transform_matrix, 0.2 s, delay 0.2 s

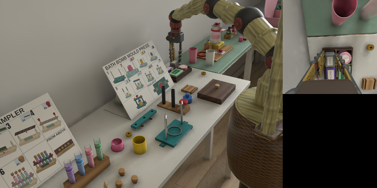R 813 -280 79, 0 0 -100, -99 -16 0, 41. Base. Camera -325 990 820, 66 -55 -51, -67 -74 -8
matrix: 0.164 -0.986 0.003 0.813 -0.986 -0.164 0.000 -0.280 0.001 -0.003 -1.000 0.079; gripper: 0.041
base: 0.000 0.000 0.000

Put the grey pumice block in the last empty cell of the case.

matrix: 0.164 -0.986 0.007 0.813 -0.986 -0.164 0.002 -0.280 -0.001 -0.007 -1.000 0.059; gripper: 0.051
